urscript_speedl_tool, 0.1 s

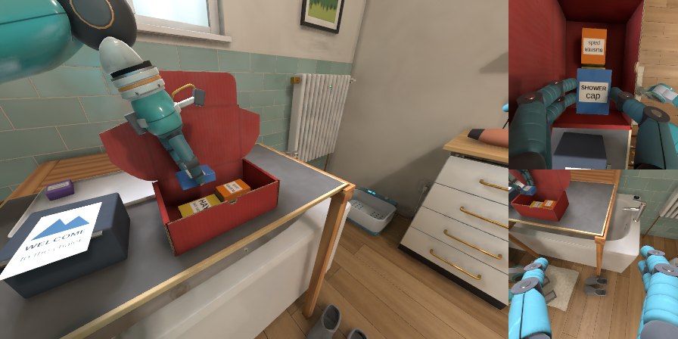R 422 45 255, -60 63 49, 63 0 77, 126, tips 0 -75 146, 12 74 147, -12 74 147. L -119 155 296, 26 95 17, 57 -1 -82, 43, tips 0 31 145, 12 -29 146, -12 -29 147. Base. Head 4 27. Camera 280, 0 46 89, 100 0 0

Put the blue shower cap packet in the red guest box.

speedl(in_tool([0.000, 0.000, 0.000, 0.00, 0.00, 0.00]), a=5) # right
rq_move(0) # right
set_thumb([0.000, 0.000, 0.000]) # right
set_index([0.000, 0.000, 0.000]) # right
set_middle([0.000, 0.000, 0.000]) # right
speedl(in_tool([0.000, 0.000, 0.000, 0.00, 0.00, 0.00]), a=5) # left
rq_move(198) # left
set_thumb([0.000, 0.000, 0.000]) # left
set_index([0.000, 0.000, 0.000]) # left
set_middle([0.000, 0.000, 0.000]) # left
set_base([0.000, 0.000, 0.00])
set_head([0.00, 0.00])
